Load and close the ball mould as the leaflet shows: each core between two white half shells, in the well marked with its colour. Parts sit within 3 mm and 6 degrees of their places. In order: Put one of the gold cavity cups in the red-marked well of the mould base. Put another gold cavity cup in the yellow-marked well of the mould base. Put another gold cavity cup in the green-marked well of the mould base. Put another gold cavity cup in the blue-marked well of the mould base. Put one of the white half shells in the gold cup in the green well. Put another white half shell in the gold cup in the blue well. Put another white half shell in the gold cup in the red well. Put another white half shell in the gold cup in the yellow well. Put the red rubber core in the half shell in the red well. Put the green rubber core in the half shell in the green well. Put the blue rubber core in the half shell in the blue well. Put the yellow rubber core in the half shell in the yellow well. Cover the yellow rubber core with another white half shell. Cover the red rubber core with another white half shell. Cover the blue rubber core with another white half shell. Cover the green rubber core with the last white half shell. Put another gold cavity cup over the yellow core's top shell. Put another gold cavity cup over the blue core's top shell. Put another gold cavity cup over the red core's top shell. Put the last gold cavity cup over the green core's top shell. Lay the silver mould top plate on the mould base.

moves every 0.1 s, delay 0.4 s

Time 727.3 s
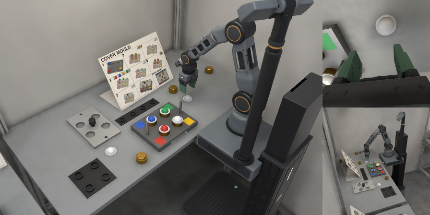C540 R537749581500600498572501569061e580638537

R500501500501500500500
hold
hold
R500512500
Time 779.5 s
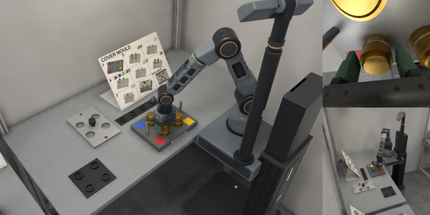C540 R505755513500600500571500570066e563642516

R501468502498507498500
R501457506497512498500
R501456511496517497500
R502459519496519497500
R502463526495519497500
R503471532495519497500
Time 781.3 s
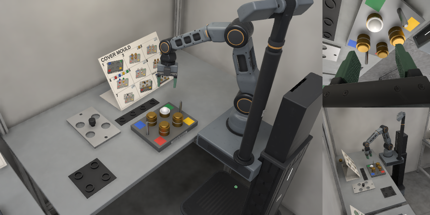C540 R508722554497597475599500489066e577637529

R501500538495519502500
R501500538495519503500
R501499538496519503500
R501499538497518503500
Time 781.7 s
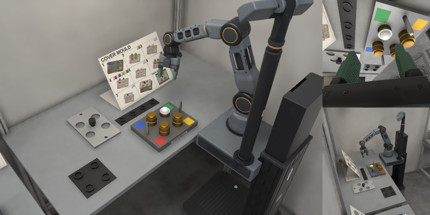C540 R508722570487595470593500462066e575639536

R501499538497518504500
R501500538496519504500
R501500539496519504500
R500500538497519504500
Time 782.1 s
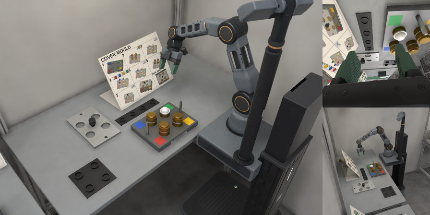C540 R508722586476592468579500438066e574642544

R500499538498519505500
R501499539498519505500
R501499540498519505500
R501499541498519505500
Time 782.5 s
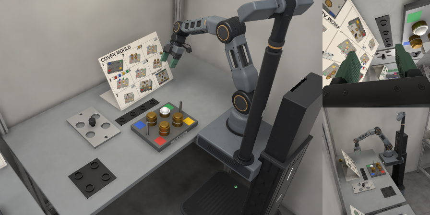C540 R508722602463588472559499420066e574646552

R501499540499519506500
R502500540499519506500
R502499541500519505500
R501499542500519505500
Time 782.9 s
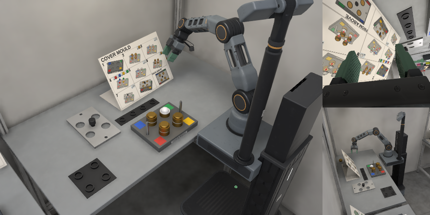C540 R508721619450585481535500406066e574650559

R502499542500519506500
R502499542501519506500
R503499543501519505500
R502502543501519505500
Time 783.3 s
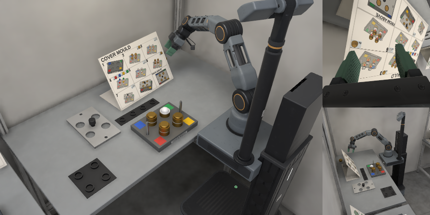C540 R509721636441580495508500400066e575654565

R502507543502519505500
R502516540503519505500
R502525535503519505500
R502535527503519505500
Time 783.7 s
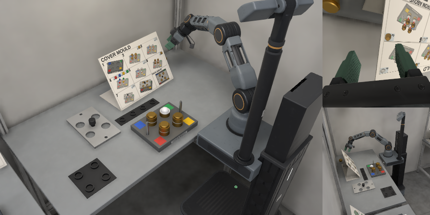C540 R509721654435575512481499402066e575660572

R502540520503519505500
R501544513504519505500
R500547509504519504500
R501542505503515502500
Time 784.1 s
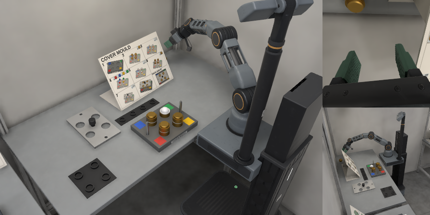C540 R510729670436570532455500411066e574668578

R501534502502510501500
R501519500501505501500
R500508499
hold
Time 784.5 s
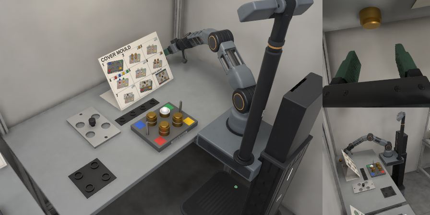C540 R511747675443564551433500426066e571674581

hold
hold
hold
R499499500
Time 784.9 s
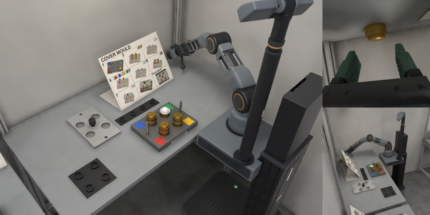C540 R511754675445563555428500430066e569678582

hold
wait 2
R494510507
R487520513
R483524517
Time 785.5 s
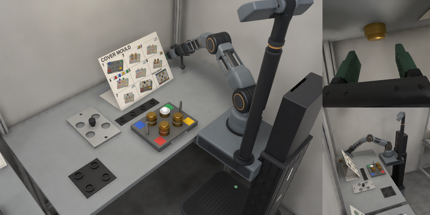C540 R511754675445563555429500430066e569678582

R484519517
R486515515
R488514513500501500460
R492510509500501500460
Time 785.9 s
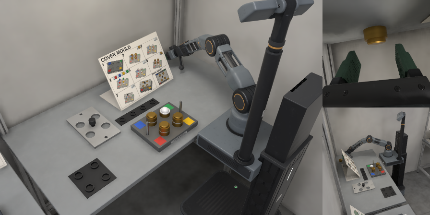C540 R508758678445563555429500430066e568684584

R496505504501500500460
hold
R499500500500500500460
R500500500500500500490
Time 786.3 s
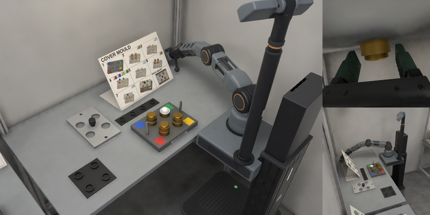C540 R502765684446563555428500430066e564699587

R500500500500500500490
R500500500500500500490
hold
hold
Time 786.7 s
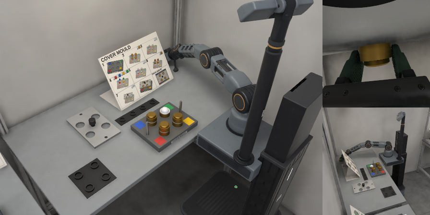C540 R501766685446563556428500430054e564702587

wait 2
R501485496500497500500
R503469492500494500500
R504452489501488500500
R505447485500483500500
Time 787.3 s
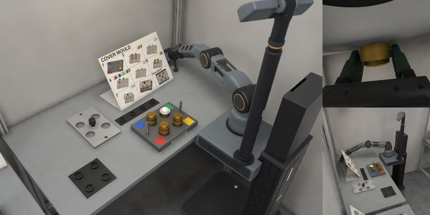C540 R501766685446563556428500430054e564702587

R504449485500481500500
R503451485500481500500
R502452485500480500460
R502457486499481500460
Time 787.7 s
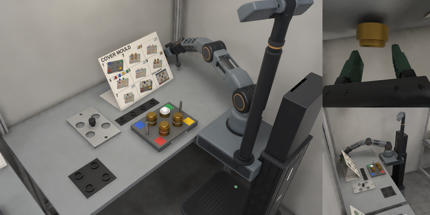C540 R502753682440563549437501422055e566692586

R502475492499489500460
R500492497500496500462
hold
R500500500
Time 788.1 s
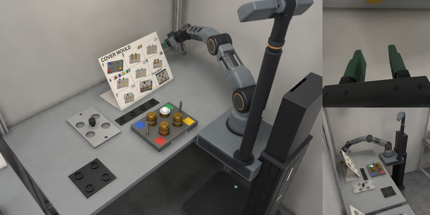C540 R503733676429563531460501408043e571681584

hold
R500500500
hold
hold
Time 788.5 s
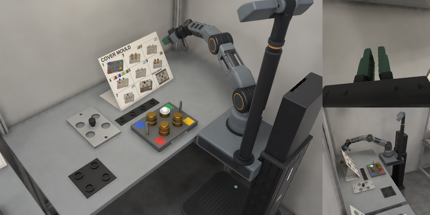C540 R504729674427563526467500406007e572680584

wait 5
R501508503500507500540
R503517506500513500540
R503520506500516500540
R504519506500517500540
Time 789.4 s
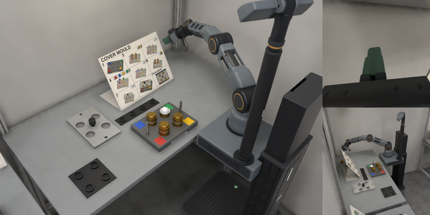C540 R504729674427563526467500406000e572680584

R504519506500518500540
R504519506500518500540
R504521507500515500540
R503521506500512500540
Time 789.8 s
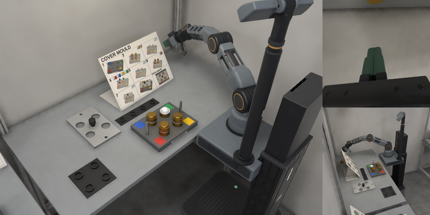C540 R505735676432563539450500413004e571678583

R502515504500508500500
hold
R501500500
hold
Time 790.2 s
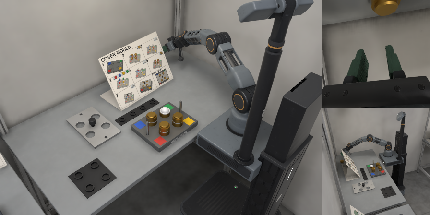C540 R506744679443563553432500427040e569678582

hold
hold
hold
R501501500
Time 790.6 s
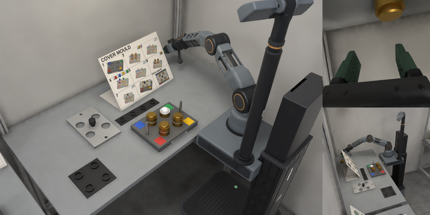C540 R507746680446563556428500430066e568679582

hold
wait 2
R498505493498495498500
R496511486496489497500
R495515483496486496500
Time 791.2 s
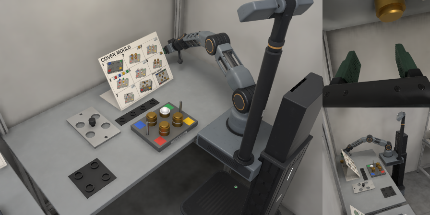C540 R507746680446563556428500430066e568679582

R496517486496486496500
R497518490497488496500
R499518493497491497500
R499511496499495498500
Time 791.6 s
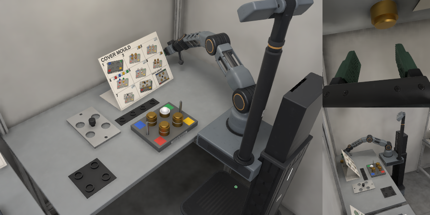C540 R506749676443566548436500424066e568680582

hold
hold
hold
R494507504
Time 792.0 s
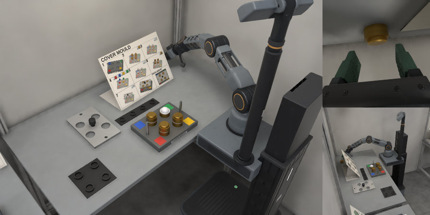C540 R505756672440571536448499415066e568684584

R488514507500500501500
R485518508
R487515508
R488513507
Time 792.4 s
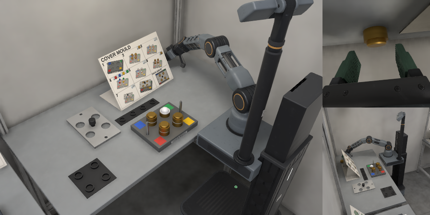C540 R505757672440571536449500414066e568684584

R490512506500500500460
R493508504500500500460
R496504502500500500460
R498501501500500500460
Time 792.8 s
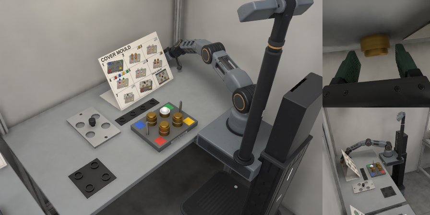C540 R499763675439571536449499414066e565695587

R500501501500500500460
R500501500500500500490
R500501500500500500490
R500501500500500500490
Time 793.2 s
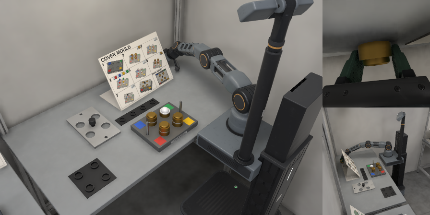C540 R496766677439571536449499414054e564703587

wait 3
R500485500
R501468500
R502449499
R504443496
R506441494
